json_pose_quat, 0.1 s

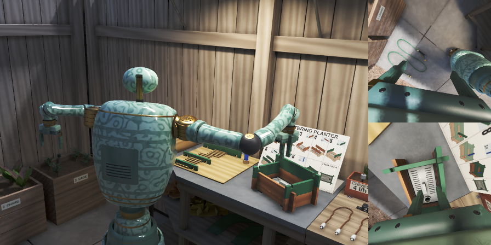R 236 -700 192, 0 -2 -100, 71 -70 1, 32. L 174 574 101, 0 0 -100, 0 -100 0, 110. Base. Camera -1385 -631 813, 92 25 -29, 27 -96 3
{"right": {"position": [0.236, -0.700, 0.192], "rotation": [0.007, 0.923, 0.385, -0.003], "gripper": 0.032}, "left": {"position": [0.174, 0.574, 0.101], "rotation": [0.000, -1.000, 0.000, 0.000], "gripper": 0.110}, "base": [0.000, 0.000, 0.000]}

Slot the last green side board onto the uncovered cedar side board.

{"right": {"position": [0.242, -0.644, 0.186], "rotation": [0.001, 0.916, 0.401, -0.003]}, "left": {"position": [0.175, 0.574, 0.100]}}
